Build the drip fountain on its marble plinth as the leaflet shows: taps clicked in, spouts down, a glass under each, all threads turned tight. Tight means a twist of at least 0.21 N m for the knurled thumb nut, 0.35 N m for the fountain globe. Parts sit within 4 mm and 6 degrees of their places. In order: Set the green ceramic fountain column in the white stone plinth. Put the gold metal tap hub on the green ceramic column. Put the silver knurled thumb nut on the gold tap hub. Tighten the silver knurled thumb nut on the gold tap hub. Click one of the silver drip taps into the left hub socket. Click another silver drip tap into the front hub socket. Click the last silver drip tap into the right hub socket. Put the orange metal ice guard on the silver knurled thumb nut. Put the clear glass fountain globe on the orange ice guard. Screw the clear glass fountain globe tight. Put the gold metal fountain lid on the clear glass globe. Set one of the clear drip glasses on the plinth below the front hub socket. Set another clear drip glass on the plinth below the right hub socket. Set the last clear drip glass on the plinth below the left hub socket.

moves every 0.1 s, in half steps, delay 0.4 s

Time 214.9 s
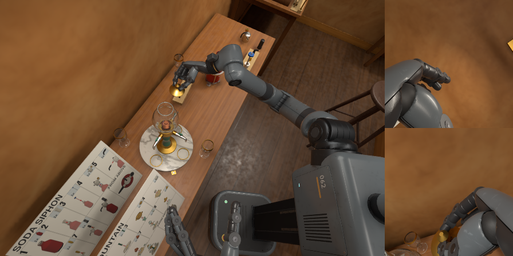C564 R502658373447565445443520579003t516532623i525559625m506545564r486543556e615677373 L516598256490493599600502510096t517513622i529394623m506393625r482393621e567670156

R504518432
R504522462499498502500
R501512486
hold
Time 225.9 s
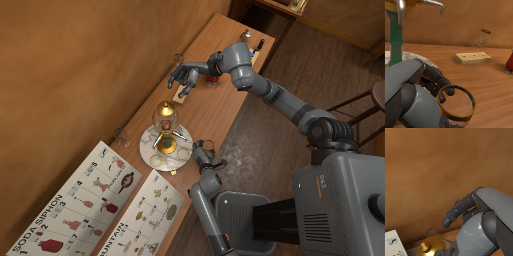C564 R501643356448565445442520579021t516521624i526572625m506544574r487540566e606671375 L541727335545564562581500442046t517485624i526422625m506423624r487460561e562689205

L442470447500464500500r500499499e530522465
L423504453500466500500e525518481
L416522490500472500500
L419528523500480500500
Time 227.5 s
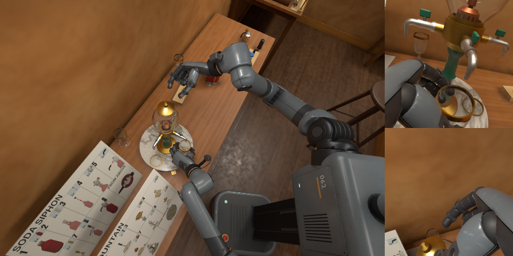C564 R501643356448565445442520579021t516521624i526572625m506544574r487540566e606671375 L513719332518564574597500476046t516485624i526422624m506423624r487458557e563690207

L498508499
L501498498
hold
hold
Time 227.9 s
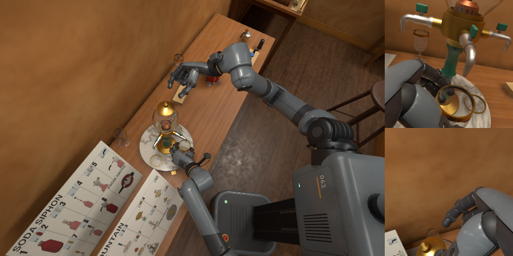C564 R501643356448565445442520579021t516521624i526572625m506544574r487540566e606671375 L513722332518567572597499477046t516485624i526422624m506423624r487458557e560688208

hold
hold
hold
L498502499t501492499i500504500m500503499
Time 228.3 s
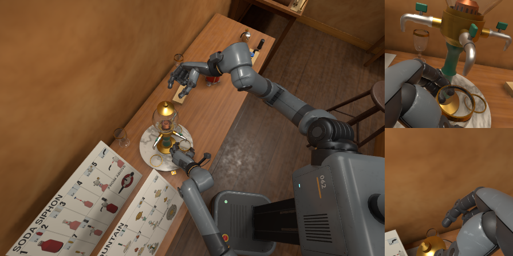C564 R501643356448565445442520579021t516521624i526572625m506544574r487540566e606671375 L513722332518567572597499477046t516485624i526422624m506423624r487458557e560687208

Lt500499500i500501500m500501500
Lt500501500i500499500m500499500
Lt500501500i500498500m500498500
Lt500501500i500498500m500497500
Lt500502500i500497500m500497500
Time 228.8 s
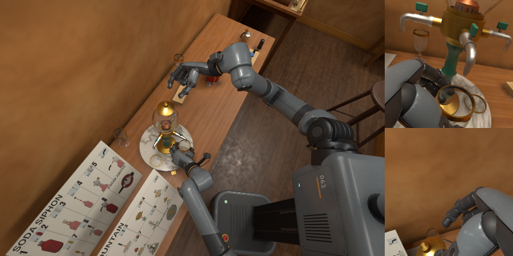C564 R501643356448565445442520579021t516521624i526572625m506544574r487540566e606671375 L513722332518567572597499477048t517487624i526421625m506423625r487458557e560687208

Lt500508500i501493500m500492500r500501503
Lt500508500m500492500r500501505
L499492489t500505500r500501505
L496480479t500501500i500498500r500501506
L493470469
L491464460r500500503
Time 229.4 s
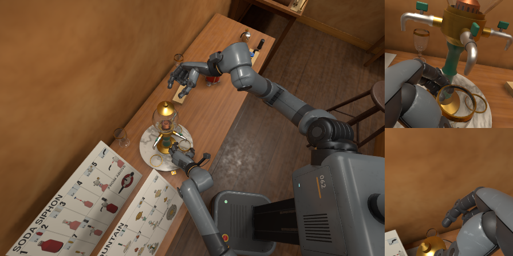C564 R501643356448565445442520579021t516521624i526572625m506544574r487540566e606671375 L513722332518567572597499477060t517492624i527415625m506416625r487458559e560687208

L490454451r500500502
L488452450e496490454
L492468468
L499490489
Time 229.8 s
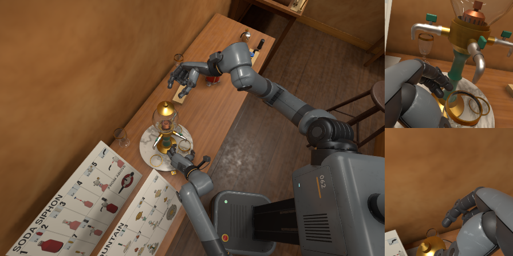C564 R501643356448565445442520579021t516521624i526572625m506544574r487540566e606671375 L512717327518567572597499477066t517495624i527412625m506412624r487460565e559687203

L500498500
hold
R498496496 L501492498
R487472477505508504500 L510452487
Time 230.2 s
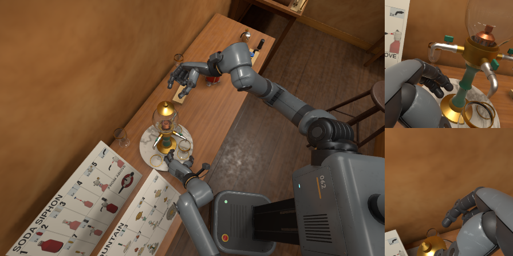C564 R501643355448565445442520579021t516521624i526572625m506544574r487540566e606671375 L510709318518567572597499477066t517495624i527412625m506412624r487460567e558685195

R476446459509514507500 L521408476
R474432449513518510500 L526386470e485478473
R475430450514520511500 L526384470e483476479
R476430453514522511500 L528384471e479470484
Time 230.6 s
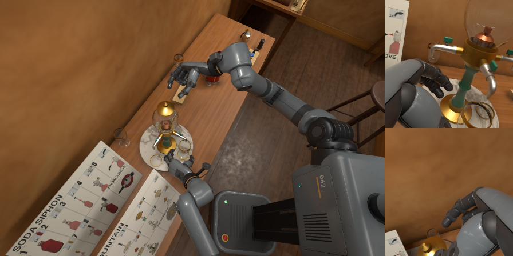C564 R501642355447565445442520579021t516521624i526572625m506544574r487540566e605671375 L510708318518567572597498477066t517495624i527412625m506412624r487460567e558685194

R475436458514520511500 L529386472
R484460475509512507500 L528386471
L525392471
L516432482e484476501
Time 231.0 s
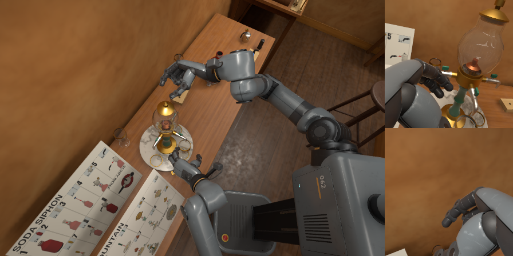C564 R494627345436566461453508588021t516521624i526572625m506544574r487540566e594660377 L515684312518567572597499477066t517495624i527412625m506412624r487460567e555680189

R502500501499500502500
L500498503
hold
hold
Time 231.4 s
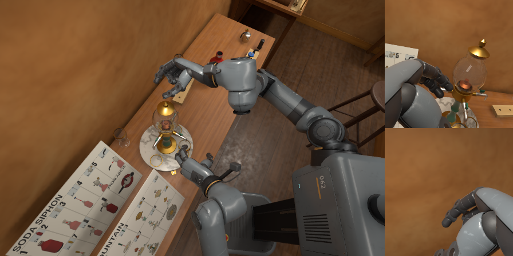C564 R491620341430565470460501592021t516521624i526572625m506544574r487540566e585652375 L521660305518567572597499477066t517495624i527412625m506412624r487460567e549672186

hold
hold
R500502500
hold
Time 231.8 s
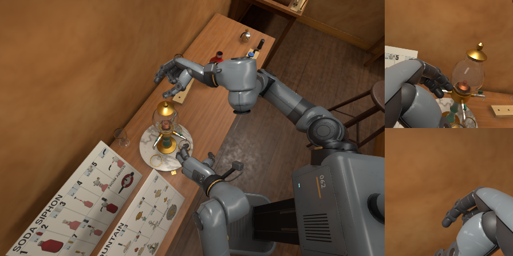C564 R491620341430565469461501592021t516521624i526572625m506544574r487540566e585652375 L521660306518567572597499477066t517495624i527412625m506412624r487460567e549671187

hold
hold
hold
B504500500
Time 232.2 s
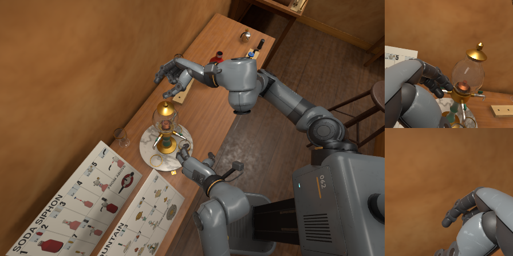C564 R491620341430565469461501592021t516521624i526572625m506544574r487540566e585652375 L521660306518567572597499477066t517495624i527412625m506412624r487460567e549671187

B514500500
B528500500
B541500500
B550500500
B554500500
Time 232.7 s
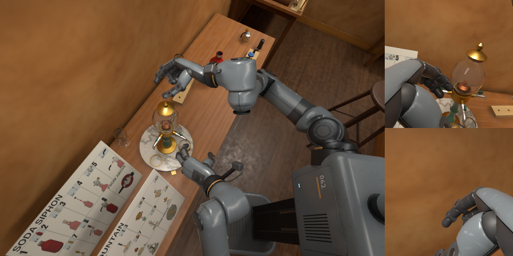C564 R491620341430564469461501592021t516521624i526572625m506544574r487540566e585652375 L521659306518567572597499477066t517495624i527412625m506412624r487460567e548671187

B552500500
B545500500
B534500500
B519500500
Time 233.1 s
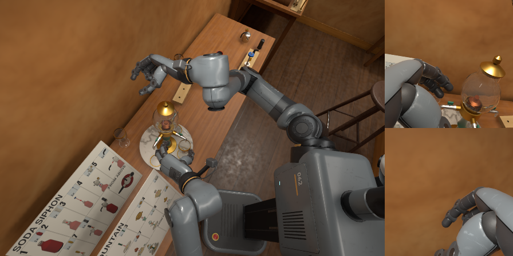C564 R471621343430565469461501592021t516521624i526572625m506544574r487540566e568652377 L501660308518567572597499477066t517495624i527412625m506412624r487460567e532671188

hold
hold
hold
hold
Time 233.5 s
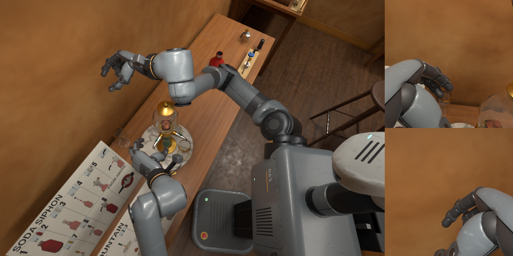C564 R452621345430565469461501592021t516521624i526572625m506544574r487540566e549652379 L483660309519567572597498477066t517495624i527412625m506412624r487460567e512671190

hold
hold
Rt500497501i500504501m500500504
Rt500488502i501515502m500503520
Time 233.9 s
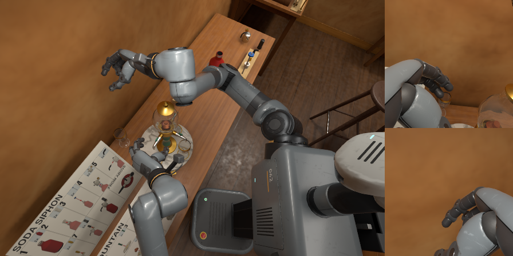C564 R454620345430564469461501592021t516521624i526572625m506544574r487540566e547652379 L484659309518567572597499477066t517495624i527412625m506412624r487460567e511671190

Rt500476500i502526500m500524541
Rt501472497i503527497m500547542
Rt501479496i502519496m500551527
Rm500538508
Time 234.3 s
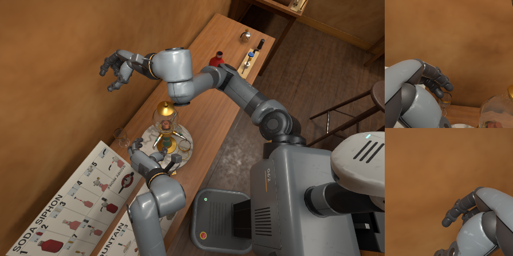C564 R453621345430565469461501592024t516519624i526574626m506544577r487540566e547652379 L483660309518567572597498477066t517495624i527412625m506412624r487460567e511671190

Rt500495499m500522501
hold
hold
R537526531t500506502i500497501m500498500
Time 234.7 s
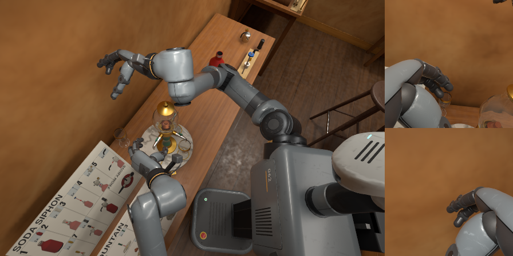C564 R453621345430565469461501592091t517490622i529604624m506592624r487540566e547652379 L483660309518567572597499477066t517495624i527412625m506412624r487460567e511671190

R569554561499502502500t500505501i499491501m500494500
R567576573498504503500t500504501
R551590571496506505500t500505500m500494500
R535602563495510506500t500504501i500499500m500498500
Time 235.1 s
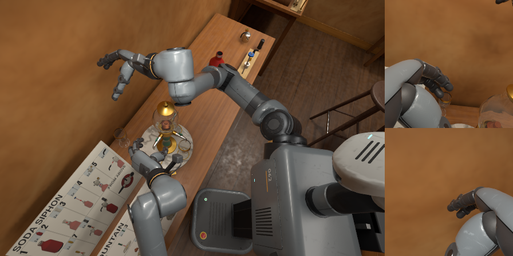C564 R454621345430564469460501592096t517487622i529606623m506607624r487540566e547652379 L483660309518567572597499477066t517495624i527412625m506412624r487460567e511671190

R521608554493514509500t500510502i500497501m500496501r500500499
R516612551489516514500t500502500i500500501m500498500r500500501e601572455
R514616547488512519500i500501500e603568443
R506618538486494525500r500500501e600558436
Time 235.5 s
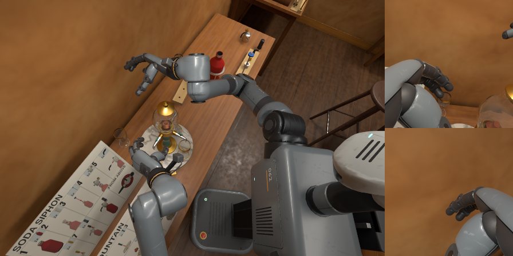C564 R468639361427562470464502593088t517494623i528597624m506600624r487540566e570667382 L484659310518567572597499477066t517495624i527412625m506412624r487460567e511671190

R493614528486474527500e587538444
R482598519489460524500e562500482
R474582510491454521500e534456531
R474564505492456517500e509428563
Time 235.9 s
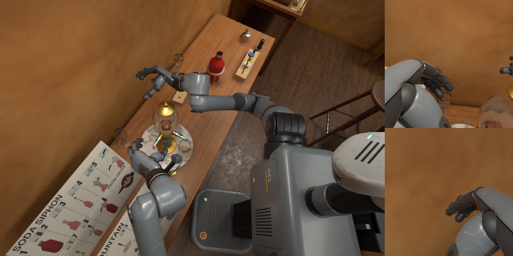C564 R471664371418550472470505595083t517498624i528596625m506597624r487540567e592684372 L483660309518567572597498477066t517495624i527412625m506412624r487460567e511671190

R476552502493460512500e485406577
R476548499493462509500
R476548499494468508500
R476546504496474505500e415386553
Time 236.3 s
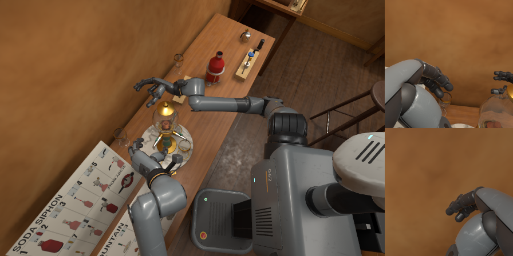C564 R467684374424533444443505582084t517497623i528597625m506597624r487540567e606684368 L483660309518567572597499477066t517495624i527412625m506412624r487460567e511671190

R478542508496474505500e412430528
R478546508496474505500e418484507
R473572499496470505500e414538486
R464594487496468505500e399570467
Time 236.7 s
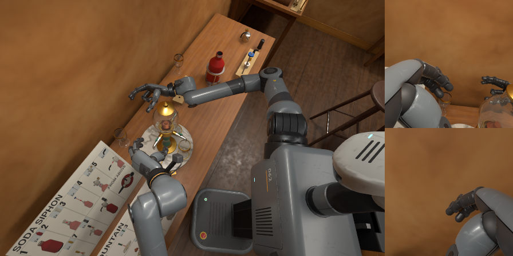C564 R462694373439525425423503564084t517497623i528597625m506597624r487540567e598660385 L483660309518567572597499477066t517495624i527412625m506412624r487460567e511671190

R458606472498476503500e398580451
R454602464499488502500
R470564474500496500500
R489520491
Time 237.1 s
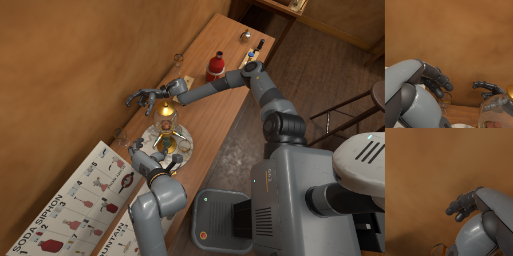C564 R458708373455520413411501546084t517497623i528597625m506597624r487540567e579655388 L484659309518567572597499477066t517495624i527412625m506412624r487460567e511671190

hold
hold
R500500503
hold
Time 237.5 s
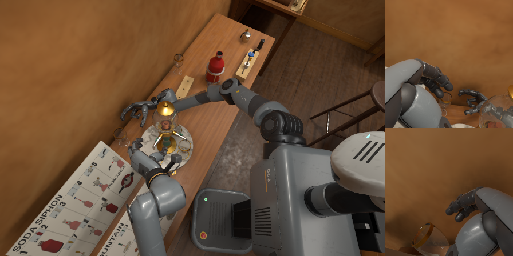C564 R450725367464518408407500537084t517497623i528597625m506597624r487540567e560671377 L483660309518567572597498477066t517495624i527412625m506412624r487460567e511671190

hold
R499500502
hold
hold
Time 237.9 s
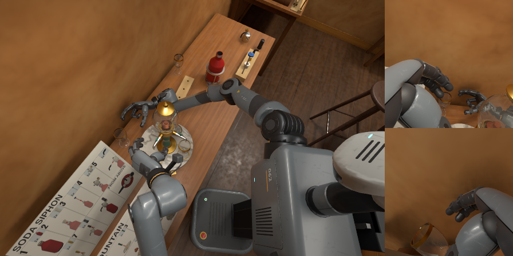C564 R450725367463518409407500537084t517497623i528597625m506597624r487540567e560671377 L483660310518567572597499477066t517495624i527412625m506412624r487460567e511671190

hold
hold
R472506471t500506500i500495500m500495500
R449512442i499489500m500489500
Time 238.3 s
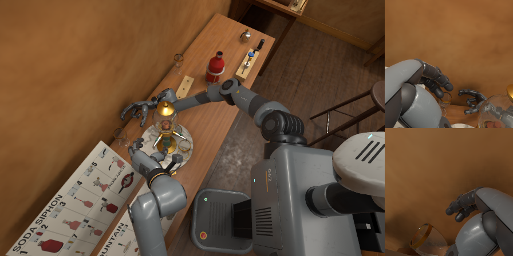C564 R450725367463518409407500537084t517497623i528597625m506597624r487540567e560671377 L483660309518567572597499477066t517495624i527412625m506412624r487460567e511671190

R449512435t500505500i500495500m500495500
R461510446t500505500i500495500m500496500
R472508458i500499500r500500499
R480506467500498500500t500509500i500496500m500497499r500500498
R489504481t500514500i499493500m500494499r500500497
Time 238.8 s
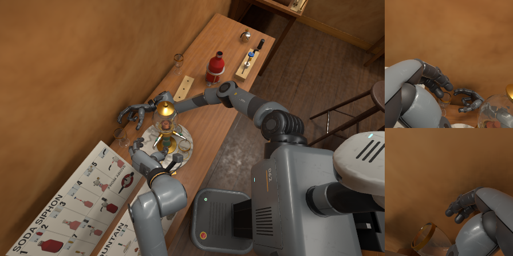C564 R445726361463518409407500537073t517501624i528592625m506590625r487540567e556673373 L484659310518567572597499477066t517495624i527412625m506412624r487460567e511671190

Rt499500500i500499500m500502500r500500501
Rt500495500m500505501
Rm500507501
Rt500497500m500505500
